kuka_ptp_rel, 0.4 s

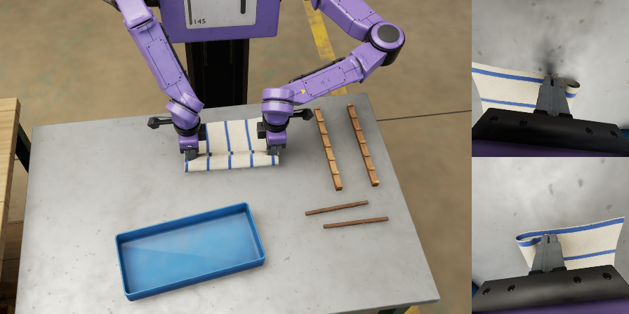R joints 140 0 22 110 -16 -40 -41, 451 -114 18, 0 1 -100, -100 0 0, 2. L joints 80 40 91 108 -65 -106 11, 458 112 17, 0 0 -100, 100 0 0, 3. Torso joints 670. Base. Camera 1252 -78 1209, -55 6 -84, 10 99 1

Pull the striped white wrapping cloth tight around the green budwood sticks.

R: PTP_REL {A1 3.90, A2 0.94, A3 0.88, A4 3.14, A5 0.90, A6 -1.17, A7 0.74}
R: GRIP(14.9)
L: PTP_REL {A1 1.52, A2 1.21, A3 1.14, A4 3.44, A5 3.03, A6 -2.61, A7 3.31}
L: GRIP(15.3)
